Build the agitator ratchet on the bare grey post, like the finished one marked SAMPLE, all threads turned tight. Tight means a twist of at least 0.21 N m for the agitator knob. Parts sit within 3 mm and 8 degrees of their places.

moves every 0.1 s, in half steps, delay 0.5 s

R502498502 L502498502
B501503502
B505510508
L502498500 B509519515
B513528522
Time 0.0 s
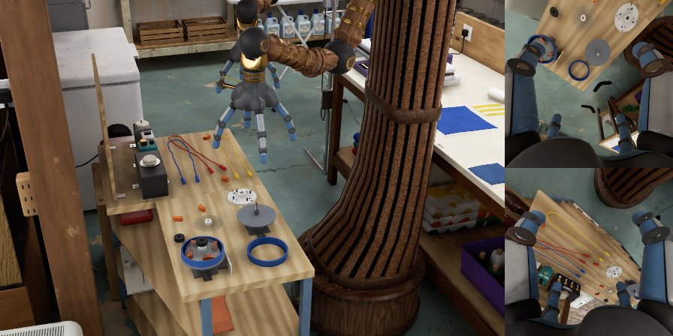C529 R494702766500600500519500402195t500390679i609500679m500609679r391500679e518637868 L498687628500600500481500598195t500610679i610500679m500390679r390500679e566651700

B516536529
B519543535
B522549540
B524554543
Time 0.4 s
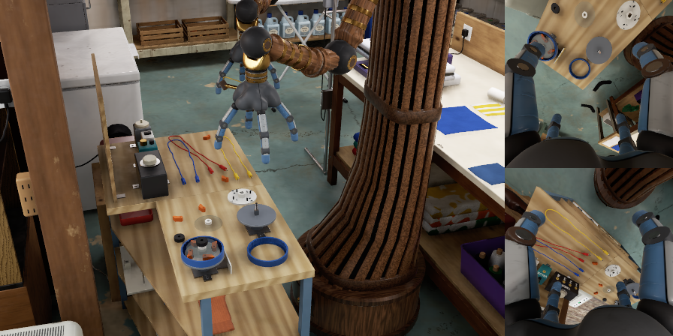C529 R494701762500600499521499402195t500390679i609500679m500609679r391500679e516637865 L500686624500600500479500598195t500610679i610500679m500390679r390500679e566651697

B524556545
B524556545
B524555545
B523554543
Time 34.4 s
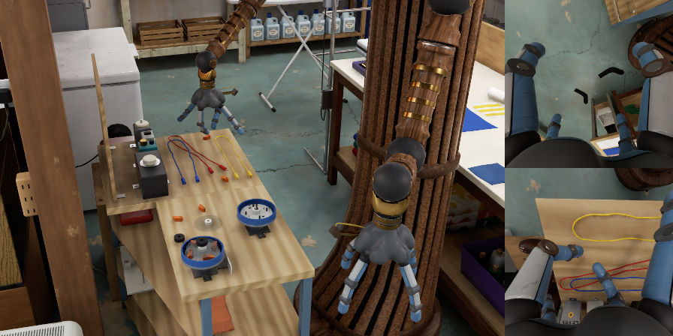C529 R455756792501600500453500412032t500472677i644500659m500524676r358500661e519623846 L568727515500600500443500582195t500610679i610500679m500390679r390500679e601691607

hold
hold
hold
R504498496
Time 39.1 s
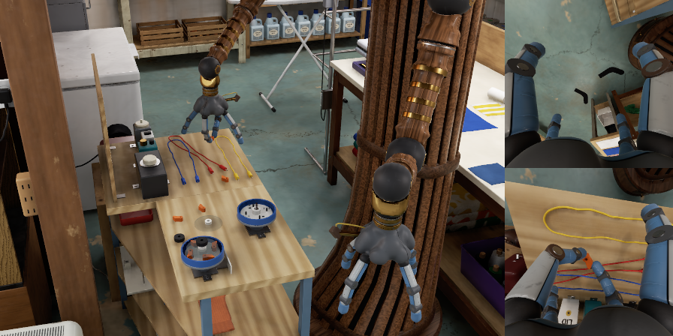C529 R459757773500600500465500406022t500480679i621500674m500521679r378500674e512627842 L568727515500600500443500582195t500610679i610500679m500390679r390500679e601691607

R526488400500486500500
R527490398500486500500
R529490398500484500500
R529490398498484500500
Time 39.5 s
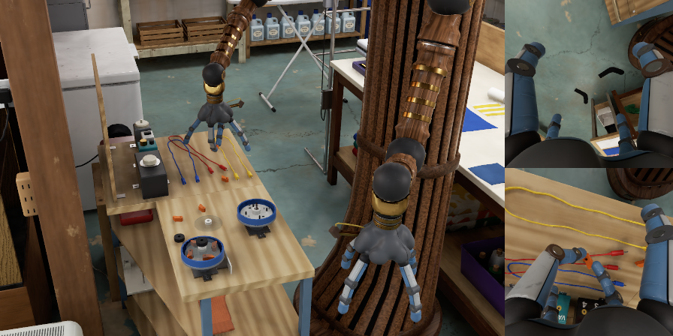C529 R464755750500600500476500403022t500480679i621500674m500521679r378500674e503632834 L568727515500600500443500582195t500610679i610500679m500390679r390500679e601691607

R527488398498486500500
R529488398500486500500
R529488398500484502500
R528490400500484502500
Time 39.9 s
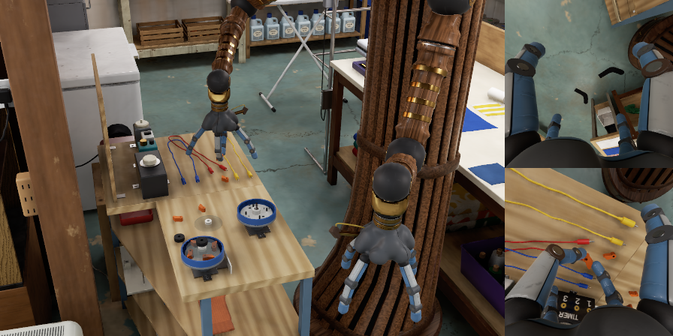C529 R470752727500600500488500401022t500480679i621500674m500521679r378500674e492639822 L568727515500600500443500582195t500610679i610500679m500390679r390500679e601691607

R528490400498486500500
R528490400498486500500e466518403
R529490398500484500500
R526488400500484502500
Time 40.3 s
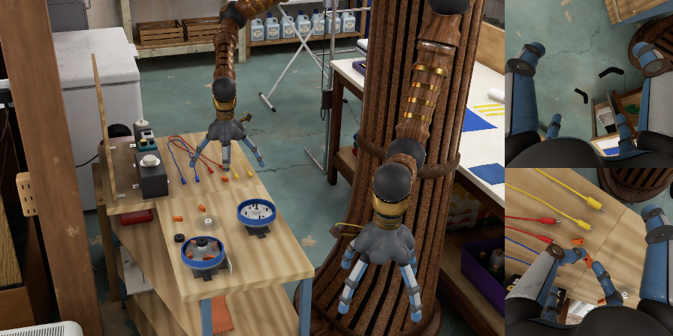C529 R476750704501600500499500400022t500480679i621500674m500521679r378500674e482646805 L569727515500600500443500582195t500610679i610500679m500390679r390500679e602691607

R528488400498486502500
R528490400498486500500
R526490400498486500500
R526488404498484502500e493500395
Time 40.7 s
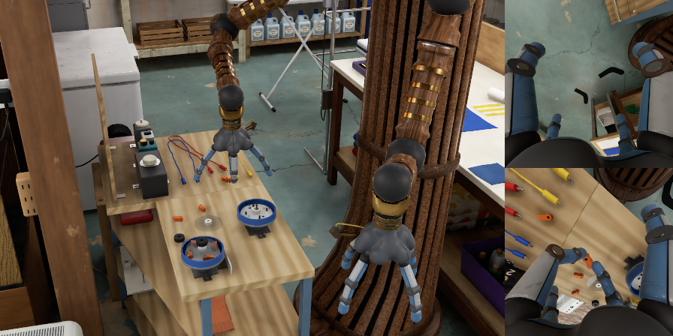C529 R481748681500600500511500401022t500480679i621500674m500521679r378500674e474651785 L569727515500600500443500582195t500610679i610500679m500390679r390500679e602691607

R526490410498486502500e496496401
R520496423498488500500e501498418
R517504441498490500500
R509510469
